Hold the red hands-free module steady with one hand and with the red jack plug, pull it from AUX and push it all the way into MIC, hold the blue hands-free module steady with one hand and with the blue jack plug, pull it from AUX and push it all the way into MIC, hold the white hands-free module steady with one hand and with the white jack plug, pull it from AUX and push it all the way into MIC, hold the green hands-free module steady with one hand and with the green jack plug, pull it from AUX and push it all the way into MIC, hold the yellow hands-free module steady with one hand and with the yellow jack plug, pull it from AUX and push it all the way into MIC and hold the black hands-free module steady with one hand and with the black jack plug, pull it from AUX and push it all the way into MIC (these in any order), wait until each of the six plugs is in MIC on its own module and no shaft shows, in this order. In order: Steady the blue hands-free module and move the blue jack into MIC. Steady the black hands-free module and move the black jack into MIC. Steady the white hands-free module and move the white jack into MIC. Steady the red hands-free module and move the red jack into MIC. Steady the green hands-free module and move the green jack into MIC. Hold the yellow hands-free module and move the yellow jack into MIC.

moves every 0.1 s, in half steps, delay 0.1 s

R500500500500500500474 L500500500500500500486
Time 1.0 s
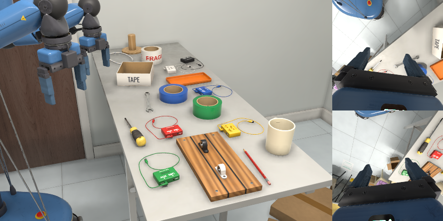C529 R432596447500600500557500582094e356562451 L432617545500600500557500582094e355581541

R500500496500496500500 L506498496500508500500
R501502487501492498500 L516494487498520499500
R505502481501488498500 L525490473496534499500
R508504479501482496500 L532488457493548495500
R512504485500478496500 L536486439491556495500
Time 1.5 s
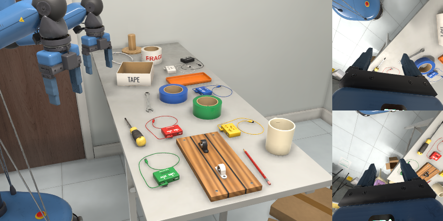C529 R433597444502600500551499586068e356562449 L436615541501600498572501569080e358581542

R516506493500476496500 L539486423491562495500
R521506502500476494500 L538484412491564495500
R519506505500476496500 L536484407491564495500
R521504506500476496500 L535484404490566494500
R521504506500476494500 L535482404490566494500
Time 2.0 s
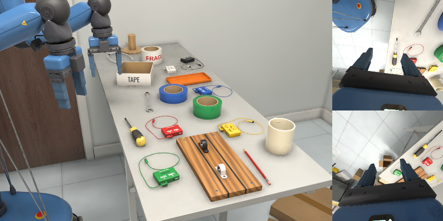C529 R438598443506600501530497595068e357561449 L446611518502599489599500516080e370581540

R521506506498474493500 L536482402489566496500
R521506508498474495500 L536484402490566498500
R521506508500476496500 L536484402490564498500
R521506506500476494500 L536482402490564498500
R521504506498474493500 L533482403491566501500
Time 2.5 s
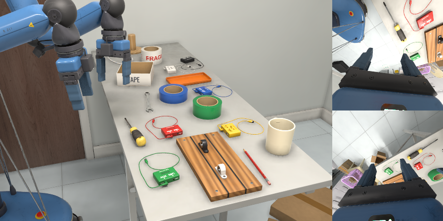C529 R443600445510599503506497600068e359559449 L456607491495598481589496455080e387577532

R521504506498476493500 L533484403492566503500
R522506511498476495500 L531484403495564509500
R522506519498478495500 L526484401497562514500
R523504524498480495500 L518486408498556516500
R520502527500484496500 L511488423500546517500
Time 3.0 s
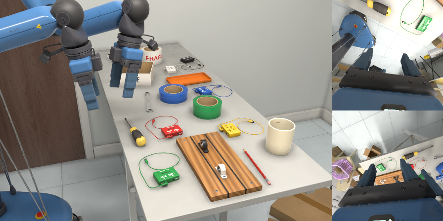C529 R450602449515599504484499599068e362556450 L465603464475596485547498412080e409563515

R515502523499488497500 L506488440499532513500
R510500519499492497500 L504490457496520505500
R506498513 L501494475496512500500
L499498491
hold
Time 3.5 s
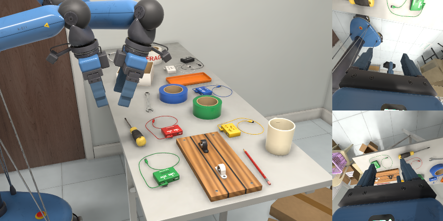C529 R453602454517599504475500597068e364554452 L466601451465593490525499403080e421547502

hold
hold
B500502501
B502509503
R499500502 B503518506
B504526509
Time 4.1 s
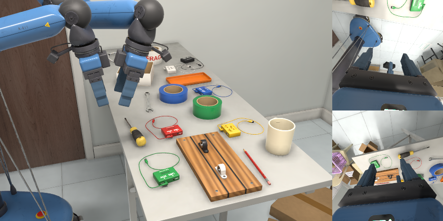C529 R454602455517598505475500597068e365554454 L467601453465593490526499403080e421547504

L508502507 B505534512
B507542515
B507548517
B508554519
B508558521
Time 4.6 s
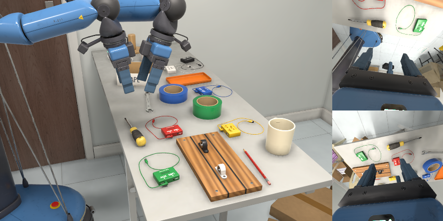C529 R471602477516598505470500595068e382555471 L484601475466593488530499405080e436547524

B509561522
B509563523
B510565523
B509565523
B509564523
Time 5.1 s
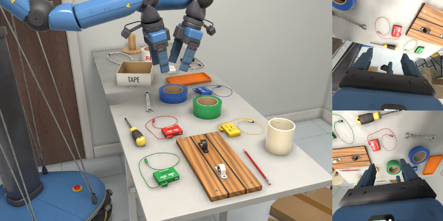C529 R496602516516599507462500593068e408555502 L509601515467593485538499408080e457547559

B509561522
B509557520
L496498499500500500500 B508552518
L497498497 B507546517
B506540515
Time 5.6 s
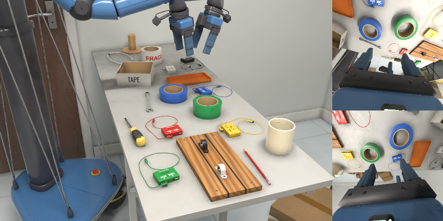C529 R517602555515599508455500589068e430554534 L531601556468593482546499411080e475547595

B505532512
B504524508
B502516505
B501507503
hold
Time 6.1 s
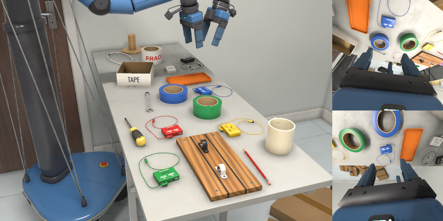C529 R526603576515599508451500587068e440554551 L540601577468593481549499413080e482547613

hold
hold
hold
hold
hold
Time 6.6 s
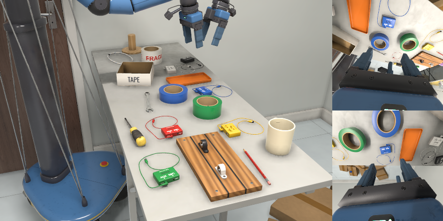C529 R526602575515598509451500587068e440555551 L539601576469593481549499413080e482547614

hold
hold
hold
R498500499 L498500499
R500508500e500508500 L500508500e500508500
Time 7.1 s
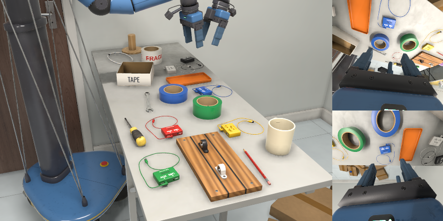C529 R526602575515599509451500587068e440555551 L540601577469593481549499413080e482547614

R499520502e500520500 L501520503e500520500
R499532502e500532500 L499532502e500534500
R500540500e500538500 L500540500e500540500
R501550498e500542500 L501550498e500540500
R501548498e500542500 L501548498e500540500
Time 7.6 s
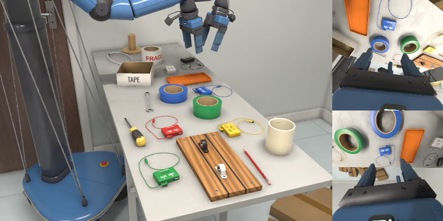C529 R526609576515599508451500587068e440561551 L539608577469593481549499413080e482553614

R500542500e500542500 L500540500e500542500
R499540502e500542500 L499540502e500542500
R499542502e500542500 L499542502e500542500
R498542499e500542500 L498542499e500542500
R498538499e500540500 L498538499e500542500
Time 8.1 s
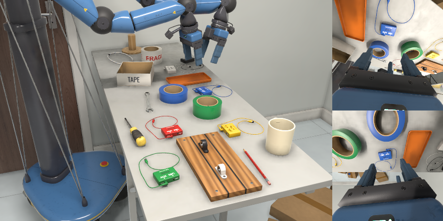C529 R526622576515599509451500587068e440573551 L540621577469593481549499413080e482565614

R500538500e500540500 L500538500e500540500
R500538500e500540500 L500540500e500540500
R500538500e500540500 L500540500e500540500
R500538500e500540500 L500538500e500540500
R500540500e500540500 L500538500e500540500
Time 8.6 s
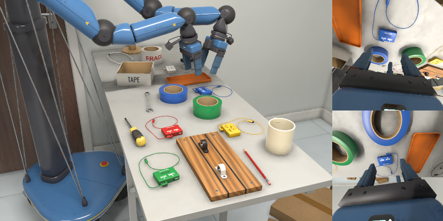C529 R526633576515599509451500587068e440584551 L540632577469593481549499413080e482576614

R500538500e500540500 L500538500e500540500
R500540500e500540500 L500540500e500542500
R498540499e500542500 L498538499e500542500
R498534499e500540500 L498532499e500542500
R500522500e502534501 L500522500e500536500
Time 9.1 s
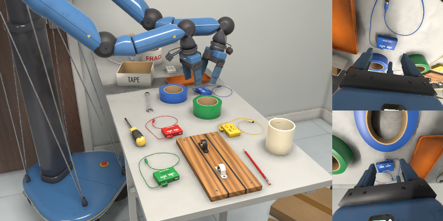C529 R526644575515599509451500587068e440595551 L540643577469593481549499413080e482587614

L500510500
R499500502
hold
L497502501
hold
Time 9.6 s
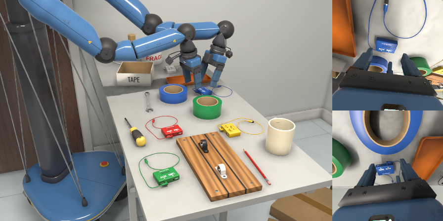C529 R526647576515599509451500587068e440599551 L540646577469593481549499413080e482592614

R500502500
R501508503 L501506503
R502514507 L501514509499502502500
R501516509 L500516511
R502514507500502500500 L501514509502502501500
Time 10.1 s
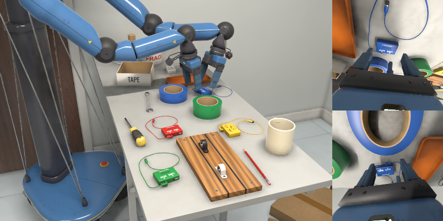C529 R526649576515599509451500587068e441599552 L540648578468593481549499413080e483591614

R500508504 L500508504
L500502500500500500500
hold
R500500500
hold
hold
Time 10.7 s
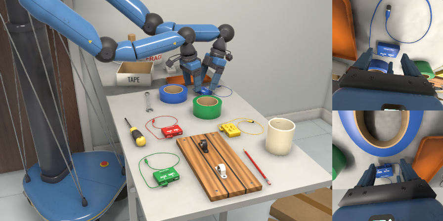C529 R527651577515599508452500588068e441599552 L540650579467593482548500412080e483591614

R500510500 L500510500
R503522499 L500520500
R501526498 L500522500
R500522500 L500522500
R500516500 L500516500
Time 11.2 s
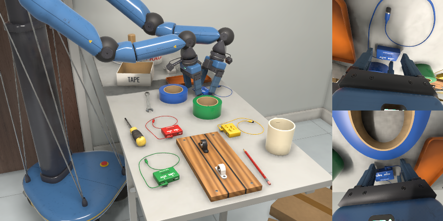C529 R527655577515599508452500588068e441599552 L540654579467593482548500412080e484591614

R500508500 L500510500
R500504500
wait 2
L500500500
hold
L500500500500500500460
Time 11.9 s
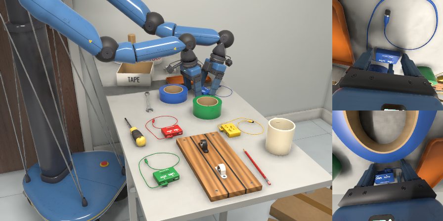C529 R527657577515599508452500588068e441599552 L540656579467593482548500412080e484590614

L500500500500500500460
L500498500500500500460
hold
L498500499
L498500499500500500460
L498500499500500500490
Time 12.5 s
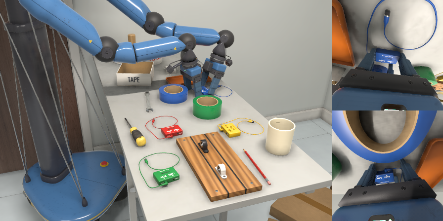C529 R527657577515599508452500588068e441599552 L540656579467593482548500412064e484590614

L500500500500500500490
L500500500500500500490
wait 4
R498500499500500500460
R500500500500500500460
R500500500500500500460
hold
R500500500500500500460
R500500500500500500460
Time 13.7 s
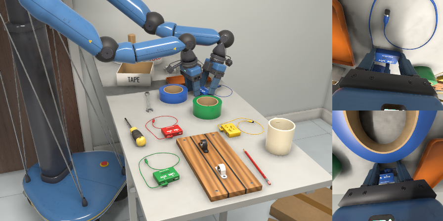C529 R527657577515599508452500588040e441599552 L540656579467593482548500413064e484590614

hold
hold
hold
hold
R506500502 L505500504
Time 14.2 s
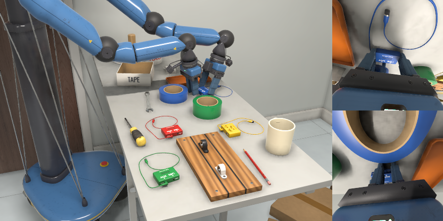C529 R527657577515599508452500588022e441599552 L540656579467593482548500412064e484590614

R514500508 L513500510
R520500510 L521500512
R524500511 L523500513
L517500511
R496500499 L507500505
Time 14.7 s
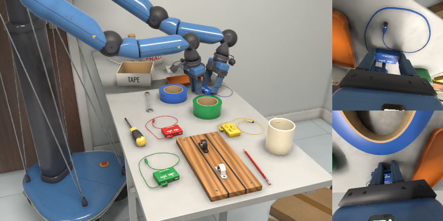C529 R531657580515599508452500588022e445594554 L544656581467593482548500412064e488584614

R484500492
R477500487
R480500486
R493500484
R505500482
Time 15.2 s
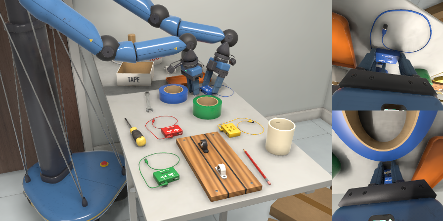C529 R528657577515598508452500588022e442598552 L545656581467593482548500412064e490582614

R511500478
R514500480
R514500486
R508500490
R504500495
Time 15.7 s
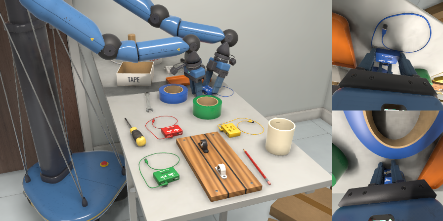C529 R531657573515599508452500588022e444596550 L545656581467593482548500412064e490582614

hold
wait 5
R499500502
hold
R499500502
hold
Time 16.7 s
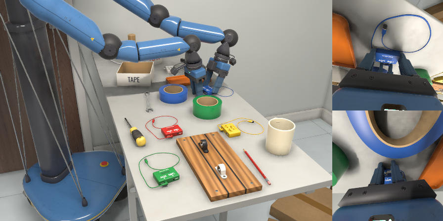C529 R531657573515599508452500588022e444595550 L545656581467593482548500412064e490582614

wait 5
R504500501
R509498504
R512498507
R514500508
R516500508
